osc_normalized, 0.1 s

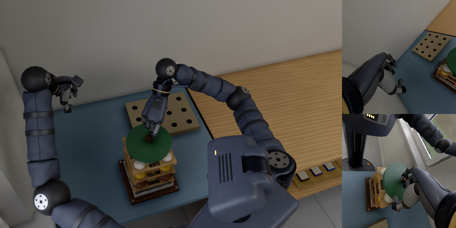R 453 -84 268, 0 1 -100, -54 84 1, 34, tips 15 11 112, 16 78 112, 7 43 74, -10 40 66, -21 39 60. L 642 125 377, -13 -9 -99, -74 67 4, 24, tips 16 -20 106, 16 -74 108, 6 -43 74, -10 -40 66, -21 -39 60. Base. Camera -79 379 1199, 46 -45 -77, -64 -77 7

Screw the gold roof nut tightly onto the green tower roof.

[-0.028, 0.048, 0.000, 0.000, 0.000, 0.000, 0.23, 0.000, 0.000, 0.000, -0.004, 0.008, 0.002, 0.000, 0.000, 0.000, 0.000, 0.000, 0.000, 0.000, 0.000, 0.000, 0.000, 0.000, 0.000, 0.000, 0.000, 0.000, 0.51, 0.000, 0.000, 0.000, 0.000, 0.000, 0.000, 0.000, 0.000, 0.000, 0.000, 0.000, 0.000, 0.000, 0.000, 0.000, 0.000, 0.000, 0.000]
